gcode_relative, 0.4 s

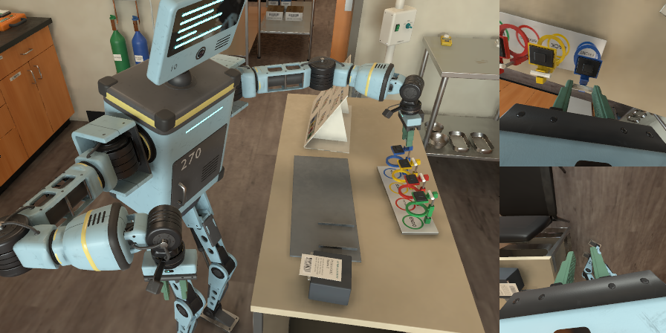R 335 -404 204, 0 -2 -100, -80 -59 1, 29. L 588 565 172, 12 8 -99, -53 85 0, 37. Base. Camera 791 -777 992, -44 66 -60, 84 55 -1

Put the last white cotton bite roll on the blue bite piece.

T2 G91 G1 X0.7 Y1.1 Z-2.8 A0.0 B0.0 C0.0 S26.8
